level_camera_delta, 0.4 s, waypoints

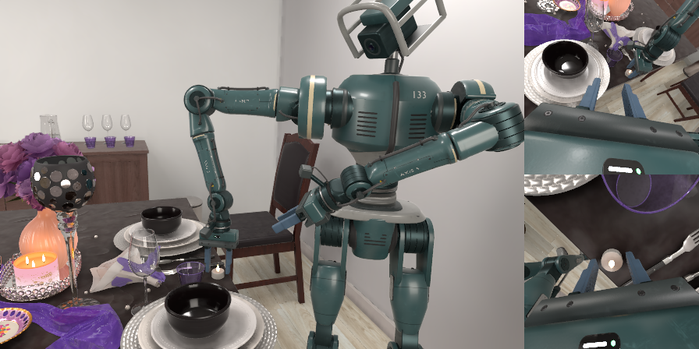R -117 564 1080, -2 99 -11, -99 0 14, 50. L 55 338 884, -75 59 29, 30 -9 95, 39. Camera 591, 1 24 97, 100 -3 0

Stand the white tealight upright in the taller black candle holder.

R500500500500500500494
